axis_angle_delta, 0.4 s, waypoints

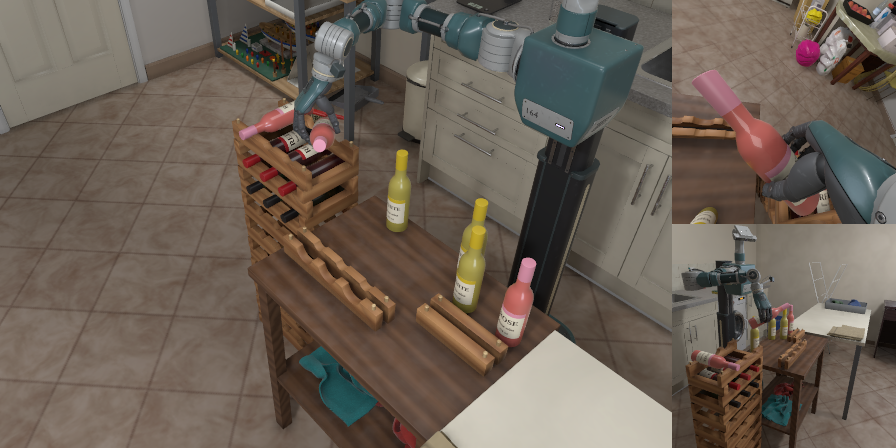R 460 -368 299, -20 26 -95, 84 -45 -30, 52, tips 20 12 127, 26 79 127, 3 78 125, -18 73 121, -30 92 108. Base. Camera 1253 636 1146, -48 -57 -67, -76 65 -1

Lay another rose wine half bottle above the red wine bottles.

position: -7.2 -8.8 -1.0; rotation: -0.28 0.41 -0.87 26.7; gripper: 3.7; thumb: -0.2 3.7 -0.7; index: -0.1 -1.3 -0.2; middle: 0.1 -1.0 -0.2; ring: 0.2 -1.3 -0.3; little: 0.3 0.0 0.0
base: 0.0 0.0 0.0
